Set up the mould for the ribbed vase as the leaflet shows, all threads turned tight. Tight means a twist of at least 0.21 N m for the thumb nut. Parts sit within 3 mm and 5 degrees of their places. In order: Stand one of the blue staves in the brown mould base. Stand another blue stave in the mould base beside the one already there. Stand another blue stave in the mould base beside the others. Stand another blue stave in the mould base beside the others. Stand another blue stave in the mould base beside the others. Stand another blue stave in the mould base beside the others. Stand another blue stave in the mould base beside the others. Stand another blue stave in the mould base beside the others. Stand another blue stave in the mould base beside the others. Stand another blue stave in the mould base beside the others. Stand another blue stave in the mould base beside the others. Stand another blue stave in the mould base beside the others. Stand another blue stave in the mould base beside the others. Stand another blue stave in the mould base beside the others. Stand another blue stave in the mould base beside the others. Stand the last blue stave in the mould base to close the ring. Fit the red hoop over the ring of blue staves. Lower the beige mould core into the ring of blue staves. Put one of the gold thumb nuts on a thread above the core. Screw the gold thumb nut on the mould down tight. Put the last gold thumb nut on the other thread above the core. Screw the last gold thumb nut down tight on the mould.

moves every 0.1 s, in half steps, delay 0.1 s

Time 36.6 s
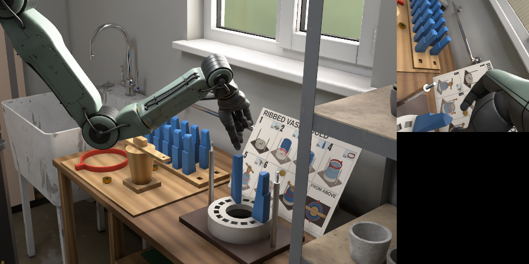C520 R534631602528596491516505599022t519527648i520585650m508552590r487549579e441612578

R499516498499474494500
R500520500500484496500
R498514501
hold
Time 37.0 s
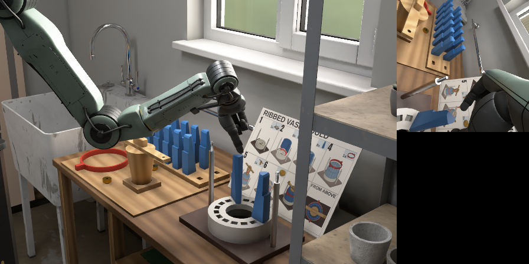C520 R534634602535594496494506600022t519527648i520585650m508552590r487549579e442612577

R500500500500500500500
hold
R500502500
R501514502500498500500
R500530504t500501500i500497500
